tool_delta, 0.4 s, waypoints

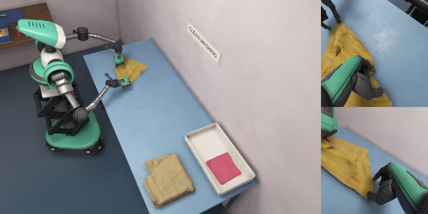R -259 1497 1471, 13 93 35, 78 -31 54, 20, tips 15 22 124, 15 71 125, 6 43 74, -10 40 66, -22 39 59. L -377 1482 1733, -28 82 49, -17 -55 82, 32, tips 15 -14 124, 15 -79 126, 6 -43 75, -10 -40 66, -21 -39 60. Base. Camera 2320, 2 77 63, 100 -2 0

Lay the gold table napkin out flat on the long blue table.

R500500501500500500502t499499501i500500501m500500499r500500500l500500499 L496496497500500499500t500500500i500500500m500500500r500500500l500501500 B500500500
